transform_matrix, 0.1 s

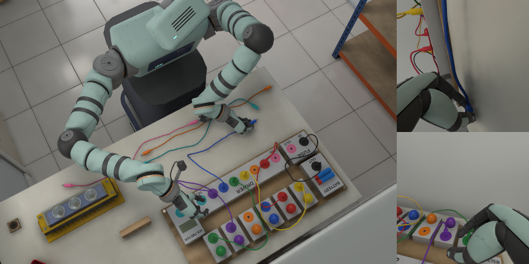R 715 -184 987, 11 62 -78, 98 -17 0, 10, tips 13 23 105, 13 55 105, 6 36 63. L 516 126 850, 1 79 -62, -100 -4 -6, 0, tips 11 -29 104, 13 -47 106, 5 -37 57. Base. Camera 944 -320 2180, -34 19 -92, 50 86 -1
right matrix: 0.135 0.985 0.110 0.715 0.766 -0.174 0.619 -0.184 0.629 0.001 -0.778 0.987; gripper: 0.010; thumb: 0.013 0.023 0.105; index: 0.013 0.055 0.105; middle: 0.006 0.036 0.063
left matrix: 0.070 -0.998 0.010 0.516 -0.618 -0.036 0.785 0.126 -0.783 -0.061 -0.619 0.850; gripper: 0.000; thumb: 0.011 -0.029 0.104; index: 0.013 -0.047 0.106; middle: 0.005 -0.037 0.057
base: 0.000 0.000 0.000

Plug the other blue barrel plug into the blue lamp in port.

right matrix: 0.136 0.985 0.109 0.716 0.766 -0.174 0.619 -0.184 0.628 0.000 -0.778 0.987; gripper: 0.011; index: 0.013 0.056 0.105
left matrix: 0.068 -0.998 0.007 0.516 -0.619 -0.037 0.785 0.126 -0.783 -0.058 -0.620 0.854; thumb: 0.015 -0.047 0.098; index: 0.017 -0.027 0.098; middle: 0.005 -0.037 0.055
